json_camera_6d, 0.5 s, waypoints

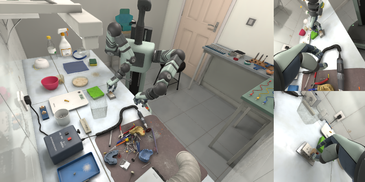R -190 2 1061, -22 80 55, -79 19 -58, 12, tips 12 22 104, 13 57 105, 6 37 55, -8 35 49. L 21 81 885, -12 77 63, 86 39 -32, 24, tips 12 -21 105, 20 -58 105, 5 -58 105, -8 -34 55. Base. Camera 728, 11 -77 -62
{"right": {"position": [-0.190, 0.002, 1.061], "rotation": [0.569, 0.564, -0.598, -0.794, 0.186, -0.579], "gripper": 0.012, "thumb": [0.012, 0.022, 0.104], "index": [0.013, 0.057, 0.105], "middle": [0.006, 0.037, 0.055], "ring": [-0.008, 0.035, 0.049]}, "left": {"position": [0.021, 0.081, 0.885], "rotation": [0.490, -0.504, 0.711, 0.864, 0.389, -0.320], "gripper": 0.024, "thumb": [0.012, -0.021, 0.105], "index": [0.020, -0.058, 0.105], "middle": [0.005, -0.058, 0.105], "ring": [-0.008, -0.034, 0.055]}, "base": [0.000, 0.000, 0.000]}

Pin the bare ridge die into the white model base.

{"right": {"position": [-0.190, -0.001, 1.058], "rotation": [0.569, 0.564, -0.599, -0.794, 0.186, -0.579], "gripper": 0.004, "thumb": [0.012, 0.027, 0.104], "index": [0.013, 0.050, 0.106], "middle": [0.005, 0.036, 0.062], "ring": [-0.008, 0.033, 0.056]}, "left": {"position": [0.020, 0.081, 0.885], "rotation": [0.490, -0.505, 0.711, 0.864, 0.388, -0.321], "gripper": 0.024, "thumb": [0.012, -0.021, 0.105], "index": [0.020, -0.058, 0.105], "middle": [0.005, -0.058, 0.105], "ring": [-0.008, -0.034, 0.055]}, "base": [0.000, 0.000, 0.000]}
